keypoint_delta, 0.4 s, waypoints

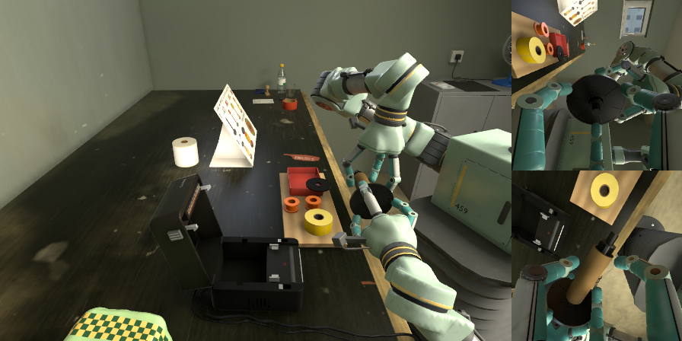R 254 370 608, -11 99 0, 99 11 -6, 60, tips 0 -38 147, 32 19 146, -33 19 147. L 239 375 535, 4 0 100, -50 -86 2, 80, tips 0 47 146, 42 -25 146, -42 -25 146. Base. Camera 1456, -1 48 88, 100 1 0

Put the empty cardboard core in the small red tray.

R500501501496500501505500501t500500500i500500500m500499499 L500500500508513499493487500t500471492i460520485m540521485 B500500500
